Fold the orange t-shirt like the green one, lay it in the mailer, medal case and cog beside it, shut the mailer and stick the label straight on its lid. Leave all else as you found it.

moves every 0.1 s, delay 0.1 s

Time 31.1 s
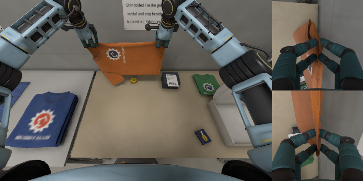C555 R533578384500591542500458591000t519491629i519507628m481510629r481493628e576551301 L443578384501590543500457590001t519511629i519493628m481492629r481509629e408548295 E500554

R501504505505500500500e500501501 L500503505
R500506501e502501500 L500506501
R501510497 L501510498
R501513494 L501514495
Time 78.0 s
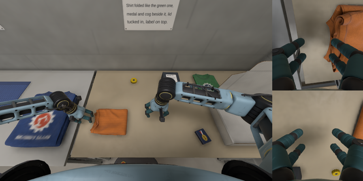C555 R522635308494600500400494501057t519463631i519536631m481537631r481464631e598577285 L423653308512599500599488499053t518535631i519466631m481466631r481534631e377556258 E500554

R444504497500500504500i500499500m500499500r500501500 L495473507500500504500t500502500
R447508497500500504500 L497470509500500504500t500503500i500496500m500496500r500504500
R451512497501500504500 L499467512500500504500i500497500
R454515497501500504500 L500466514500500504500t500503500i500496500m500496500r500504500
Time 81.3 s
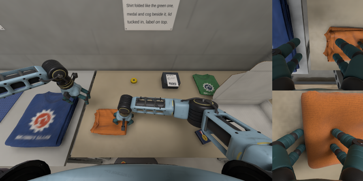C554 R480661307485599500401485501055t519464631i519535631m481536631r481465631e561591289 L423626324500600500600500499069t518543631i519458631m481457631r481542631e379550265 E500554

hold
R499503499500500502500t500504500i500494500m500494500r500506500
R497503499500500503500t500512498i500481497m500481497r500519497
R496503499501500504500t500522495i500468491m500468491r500532491
R496503499501500505500t500528491i500461484m500461483r500538484
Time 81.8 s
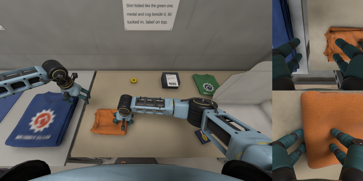C554 R479662307484599499401484501040t519471630i519527630m481527631r481474630e561592289 L423626324500600500600500499069t518543631i519458631m481457631r481542631e379550265 E500554

R497502499t500524492i500468485m500467485r500531486
R498502499500500504500t500513497i500484494m500481493r500517494
R498501499500500504500t500506500i500492499m500488497r500509498
R497502499500500505500t500504500i500495500m500491498r500507499
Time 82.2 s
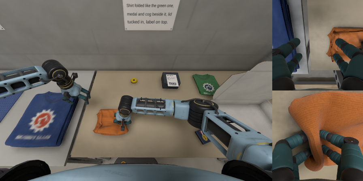C554 R478662307479598500402479500007t519486627i519509626m481512627r481490626e562592288 L423626324500600500600500499069t518543631i519458631m481457631r481542631e379550265 E500554

R497502499500500505500t500503501i500496500m500493499r500505500
R496502500500500504500i500496500m500494499
R497502499500500504500
R497503499500500504500t500506498i500493498m500491497r500509497
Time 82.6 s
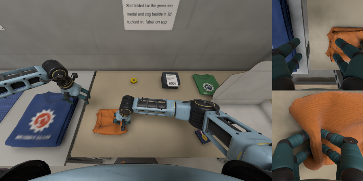C554 R477662307475597500403475501009t519486629i519510628m481512629r481488628e563593288 L423626324500600500600500499069t518543631i519458631m481457631r481542631e379550265 E500554

R498503499500500504500t500508498i500490497m500489496r500511496
R498503499500500504500t500509497i500488495m500486495r500513495
R498503499500500504500t500514494i500481490m500479490r500520490
R498503499500500504500t500517492i500476487m500474486r500524487
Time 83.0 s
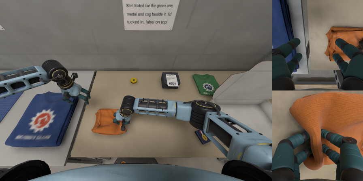C554 R476662307471596500404471500007t519487629i519510628m481512629r481489628e564593287 L423626324500600500600500499069t518543631i519458631m481457631r481542631e379550265 E500554

Rt500519490i500472483m500471482r500528483
R500503499500500502500t500519491m500470482r500529483
Rt500519490r500528482
hold
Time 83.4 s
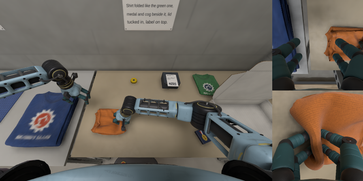C554 R475662307468595500405468500005t519488629i519509628m481512629r481490628e565594287 L423626324500600500600500499069t518543631i519458631m481457631r481542631e379550265 E500554

hold
Rm500470481
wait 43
R500497499500500499500
R500492499500500498500
R500487499500500497500
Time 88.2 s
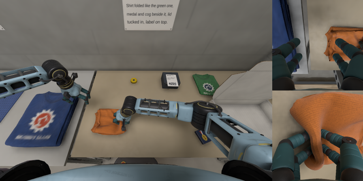C554 R475661307468595500405468500005t519488628i519509628m481512629r481490628e565594287 L423626324500600500600500499069t518543631i519458631m481457631r481542631e379550265 E500554

R500483499500500497500
R500480499500500497500
R500478498500500496500
R500477499500500496500
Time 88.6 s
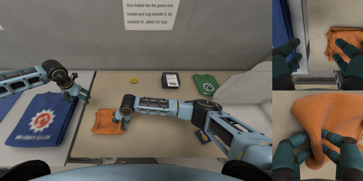C555 R475656307471596500404471501005t519488628i519509628m481512629r481490628e565592288 L423626324500600500600500499069t518543631i519458631m481457631r481542631e379550264 E500554

R500475499500500495500
R501473499500500495500
R502470499500500495500
R504467499500500494500
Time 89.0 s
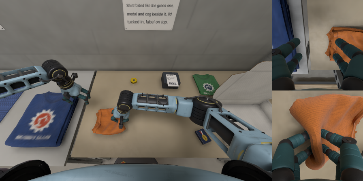C555 R475649307475597501403475501005t519488628i519509628m481512629r481490628e564588291 L423626324500600500600500499069t518543631i519458631m481457631r481542631e379550264 E500554

R506465499500500494500
R508463499500500493500r500528482
R510461499499500493500
R513459498500500492500e499479512
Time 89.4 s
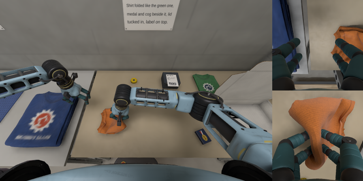C555 R477638307481598501402481501005t519488629i519509628m481511629r481490628e563584294 L423626324500600500600500499069t518543631i519458631m481457631r481542631e379550264 E500554

R516458498500500492500e500478512
R519458498500500492500e503478511
R521459498499500493500
R525460499499500494500i500472483
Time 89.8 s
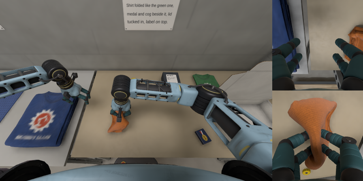C555 R482626307489599501401489501005t519488629i519509628m481511629r481490628e564578297 L423626324500600500600500499069t518543631i519458631m481457631r481542631e379550264 E500554

R530460499500500494500
R535462498500500495500r500529482e521480505
R538463498500500495500e526472506
R541466498499500495500e530467505
